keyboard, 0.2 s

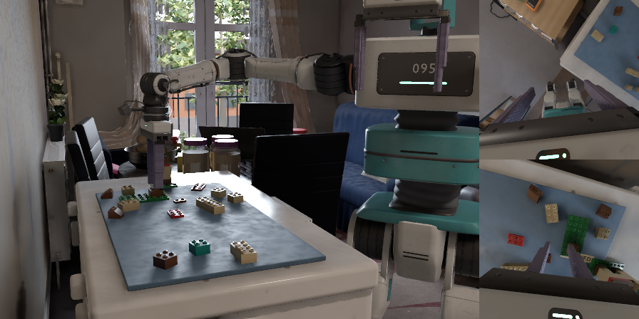R -226 300 1271, -3 100 -1, -43 0 90, 46. L 292 31 911, 0 100 0, -88 0 47, 128. Base. Camera 371, 0 19 98, 100 0 0

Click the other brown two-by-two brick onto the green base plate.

R> d11 r2 s51 k1 q4 j1
